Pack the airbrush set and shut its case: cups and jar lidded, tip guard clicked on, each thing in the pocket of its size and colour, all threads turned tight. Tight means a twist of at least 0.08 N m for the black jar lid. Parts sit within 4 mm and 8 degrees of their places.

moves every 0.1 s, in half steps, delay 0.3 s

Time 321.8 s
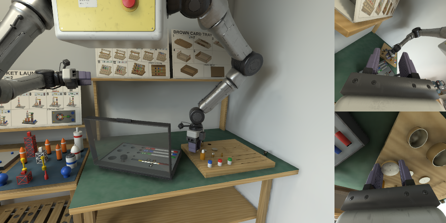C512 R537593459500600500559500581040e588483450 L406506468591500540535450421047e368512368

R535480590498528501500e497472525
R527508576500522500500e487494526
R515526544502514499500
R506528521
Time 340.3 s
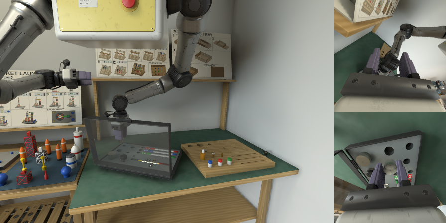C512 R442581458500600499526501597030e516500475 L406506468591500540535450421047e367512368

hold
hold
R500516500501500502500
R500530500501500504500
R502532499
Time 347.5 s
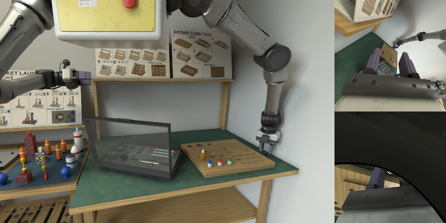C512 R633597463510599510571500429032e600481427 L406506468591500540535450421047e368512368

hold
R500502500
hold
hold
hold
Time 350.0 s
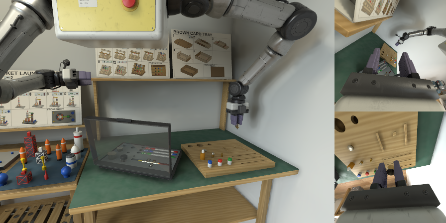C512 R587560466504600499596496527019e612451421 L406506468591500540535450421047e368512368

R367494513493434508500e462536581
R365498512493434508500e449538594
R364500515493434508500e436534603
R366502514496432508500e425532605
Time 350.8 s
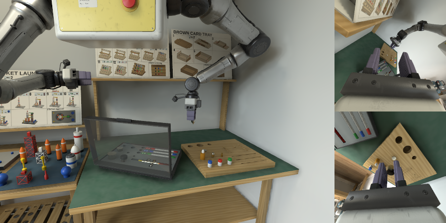C512 R529557471500600491528508596019e593464457 L406506468591500540535450421047e368512368

R368520504497434510500
R370524503500434510500e372526560
R371530497500434510500e366526550
R373538493500434510500e366530534
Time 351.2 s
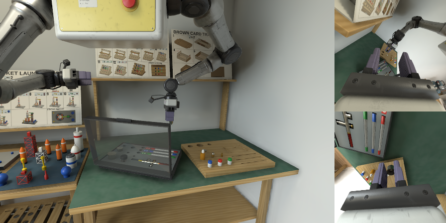C512 R500560473498599488478511597019e571471476 L406506468591500540535450421047e368512368

R376544491500432510500
R380552490501434512500
R387558489501436512500
R407560492502444509500
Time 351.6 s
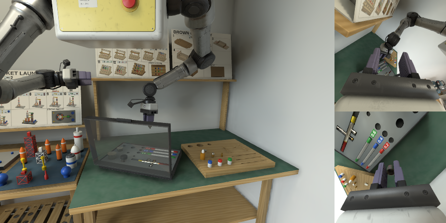C512 R473567473497599486434508574019e542477487 L406506468591500540535450421047e368512368

R429558494503456508500e430552466
R462550497501476504500e463548466
R485538497501492502500e481532476
R497520502
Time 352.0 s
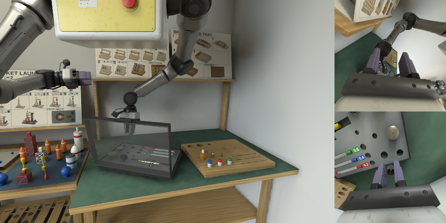C512 R449579470497599485407502536019e516485485 L406506468591500540535450421047e368512368

hold
hold
hold
hold
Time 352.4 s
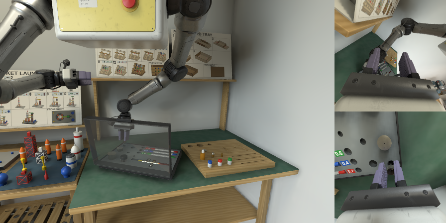C512 R443587470496599486403500525019e510493480 L406506468591500540535450421047e368512368

hold
R500512500497500500500
R500522500494500502500
R499526498
R501522502
R500516500
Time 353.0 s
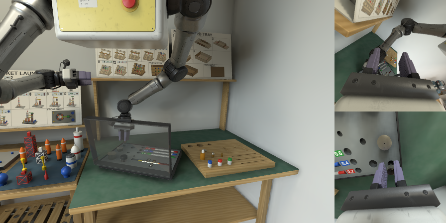C512 R443588470496599485403500525019e510493479 L406506468591500540535450421047e368512368

R500510500
R500506500
R500506500
R500504500
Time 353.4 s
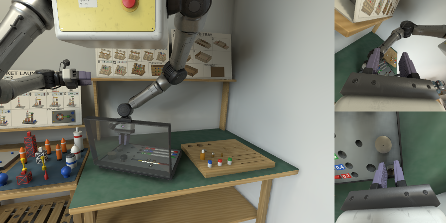C512 R443593470495598483403500525019e510496477 L406506468591500540535450421047e367512368

hold
hold
R500504500
R500510500500500500510e500512490
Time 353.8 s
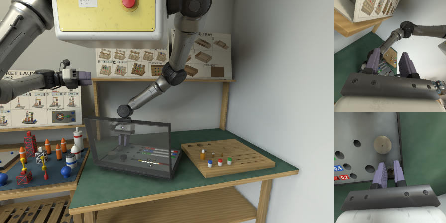C512 R443594470495599483403500525019e509497476 L406506468591500540535450421047e367512368

R500508500500500500508e501512489
hold
hold
hold
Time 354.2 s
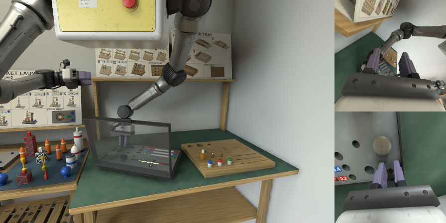C512 R443595470495598483403500526019e509498475 L406506468591500540535450421047e368512368

hold
hold
hold
R502478499
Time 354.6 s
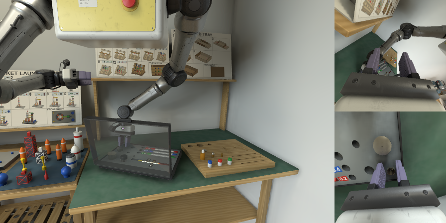C512 R443595470495599483403500525027e509499475 L406506468591500540535450421047e368512368

R512454499500500500508
R541434501
R577426498499504498500
R607436497502518496500
R625454494507534492500e622460513
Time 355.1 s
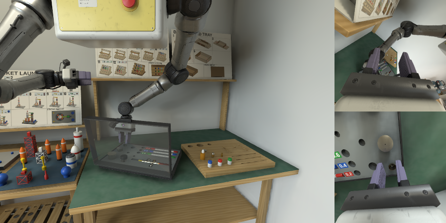C512 R445589470495599484403500525027e512496477 L406506468591500540535450421047e368512368

R634470489505544491500e627470494
R637478489505548491500e631476476
R639486490507550492500e632480460
R638492488507550492500
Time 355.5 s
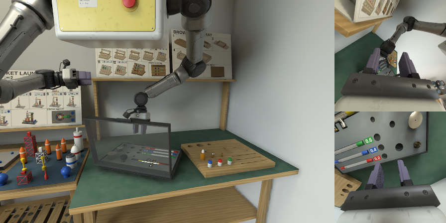C512 R468576469496599488409502542035e534487483 L406506468591500540535450421047e368512368

R638496488505548493500
R637498486506548495500
R637502486505548496500
R636506485505548496500
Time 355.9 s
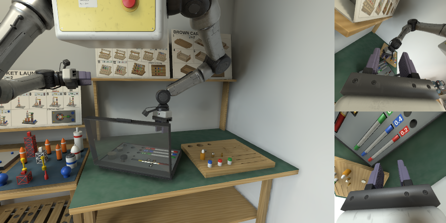C512 R498573467498600493430504572035e563482475 L406506468591500540535450421047e367512368

R634512489505548496500e584468416
R629520490503548498500e569468423
R612528493502542499500
R589536494502534499500
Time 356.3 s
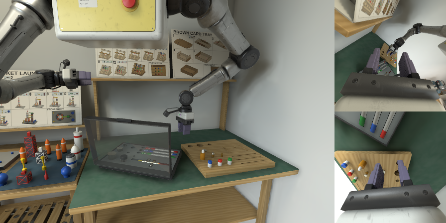C512 R527574464499600498460502592035e587476458 L406506468591500540535450421047e367512368

R556536497502520499500
R527532499502510499500
R508520501
hold
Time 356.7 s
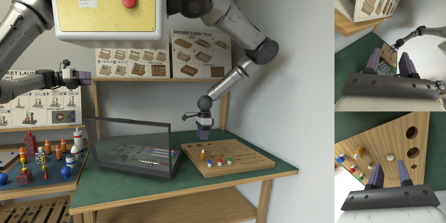C512 R549580462500600499488501599035e598472444 L406506468591500540535450421047e367512368

hold
hold
R500516500
R500532500
R499548498
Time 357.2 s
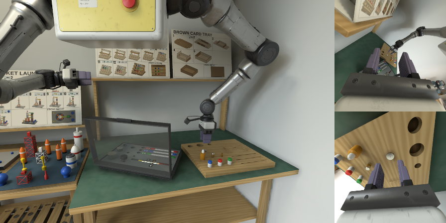C512 R551584462500600500491500600035e598473442 L406506468591500540535450421047e368512368

R500554500
R500546500
R500530500
R500516500
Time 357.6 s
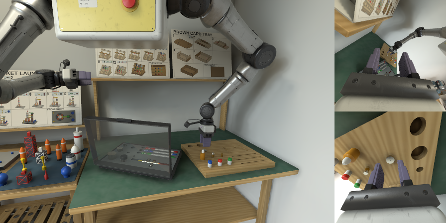C512 R551590462500600500491500600035e596477444 L406506468591500540535450421047e368512368

hold
hold
R500498500500500500480
R500500500
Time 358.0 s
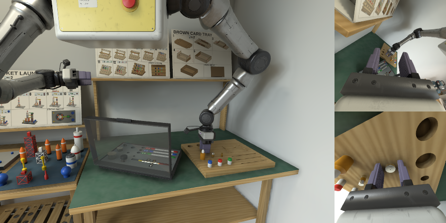C512 R551597462500600500491500600035e592482445 L406506468591500540535450421047e368512368

hold
hold
hold
hold
hold
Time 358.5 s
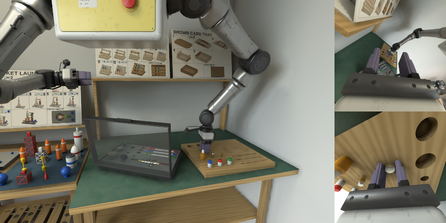C512 R551597462500600500491500600022e592482445 L406506468591500540535450421047e368512368

R500500500500500500492
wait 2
R497478500
R490452503e517470502
R463432511e513466510
R430424517500502500500e500478520
R398434522500506500500e480498536
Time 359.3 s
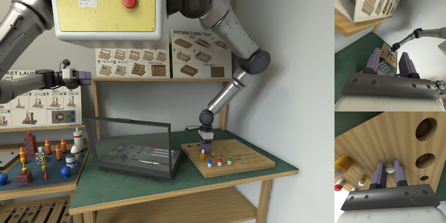C512 R551596462500600500490500600022e593481444 L406506468591500540535450421047e368512368

R379452527500512500500
R367468528498514501500
R365478525498514501500
R364484521500512500500e413544561
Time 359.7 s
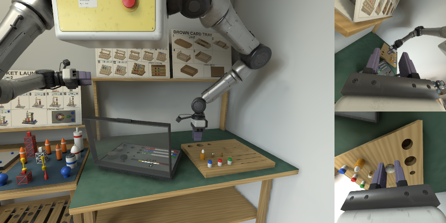C512 R538581465500600500493500600022e593477449 L406506468591500540535450421047e368512368

R364490518500512500500e405544557
R363494516500514500500e397546548
R363498514500514500500e391546540
R362500512501514502500e385544532
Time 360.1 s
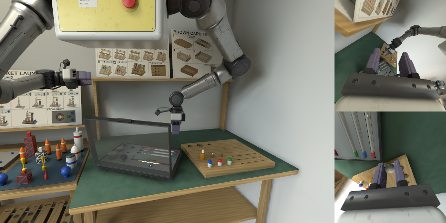C512 R509575471500600500503500600022e577486461 L406506468591500540535450421047e368512368

R364506508501514502500e383542523
R366512501500514500500e377540512
R368518494500512500500e376538501
R387526492501510502500e391532491
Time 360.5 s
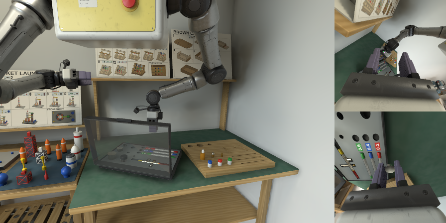C512 R479575474500600500513500599022e554495470 L406506468591500540535450421047e368512368

R411534491501510502500
R444534493
R472530497500502500500
R493520501
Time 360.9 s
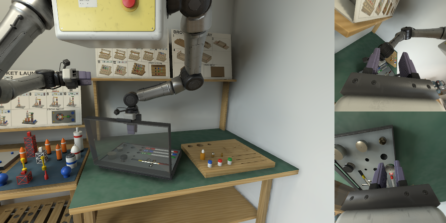C512 R452579473500600500522500597022e528503471 L406506468591500540535450421047e368512368

hold
hold
hold
hold
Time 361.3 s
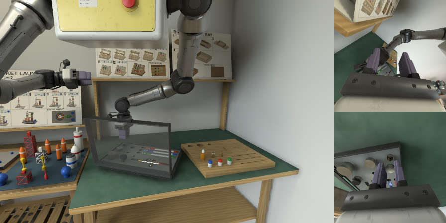C512 R444585472500600500525500597022e519507468 L406506468591500540535450421047e368512368

R499506498497500487500
R499512498493502475500
R493522498494500477500
R497532500495500484500
R500532500
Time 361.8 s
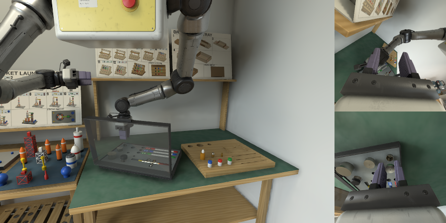C512 R444585472503600499525500597022e517507468 L406506468591500540535450421047e368512368

R500526500500500497500
R500518500
R500512500
R503506500
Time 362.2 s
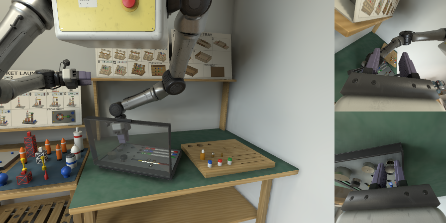C512 R443591472516599495526501597022e508508465 L406506468591500540535450421047e368512368

R506502498500500503500
R504502499503500513500
R503504500507500522500
R500504500507500522500
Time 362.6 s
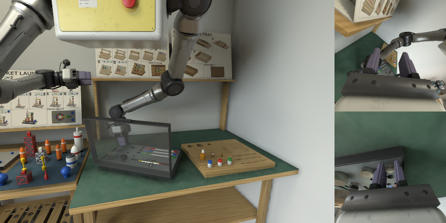C512 R443594472517599495525500597022e506509464 L406506468591500540535450421047e368512368

R497504500504500518500
hold
hold
hold
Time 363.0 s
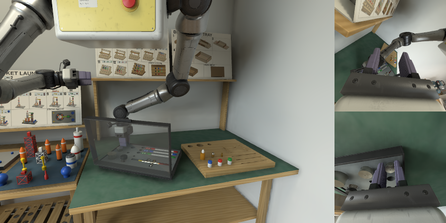C512 R444595472504600499525500597022e514510464 L406506468591500540535450421047e368512368

hold
hold
hold
R500504500501500502500
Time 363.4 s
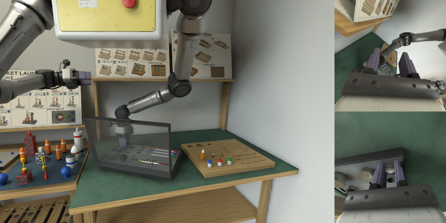C512 R444595472500600500525500597022e515511463 L406506468591500540535450421047e368512368

R500508500
R502510499e496498501
R502512499
hold
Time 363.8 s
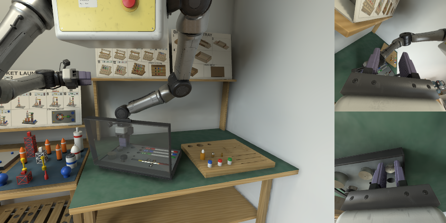C512 R444595472500600500525500597022e515511463 L406506468591500540535450421047e368512368

hold
R502510499
hold
R502508499500500500510
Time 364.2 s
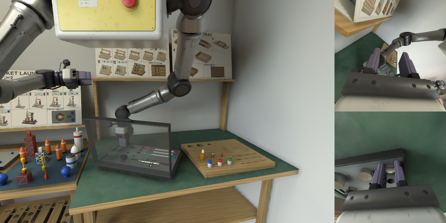C512 R443596472500600500525500597022e515510464 L406506468591500540535450421047e368512368

R502504499500500500508
R502500499
R502500499
hold
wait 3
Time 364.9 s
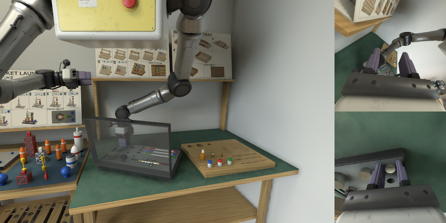C512 R444596472500600500525500597030e515510464 L406506468591500540535450421047e368512368

R502478499
R509454498500502500500
R539434492500504500500
R571428480499508498500
R602438471499510498500e614476512
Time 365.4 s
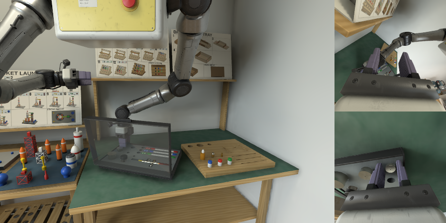C512 R444594472500600500525500597030e516510464 L406506468591500540535450421047e368512368

R618456466500508500500e623476498
R628470463500508500500e628476481
R629478460500510500500e625472468
R629482460499510498500e623468459
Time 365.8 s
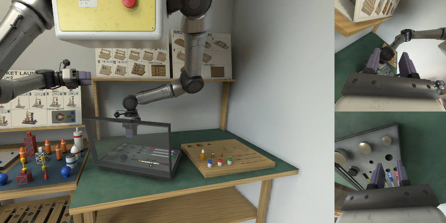C512 R457580468500600500530500595030e534505468 L406506468591500540535450421047e368512368

R630486459499510498500e621464450
R630488459500510500500e618458443
R629490457500510500500e612450435
R629492457500510500500e604444428
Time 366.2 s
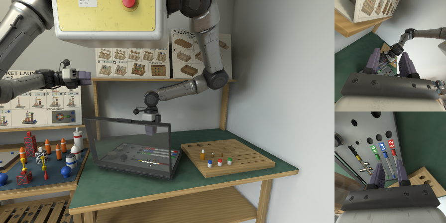C512 R484574460500600500536500593030e561499462 L406506468591500540535450421047e368512368

R628494455499510498500
R628496455499510498500
R626500457500510500500
R628506455500510500500
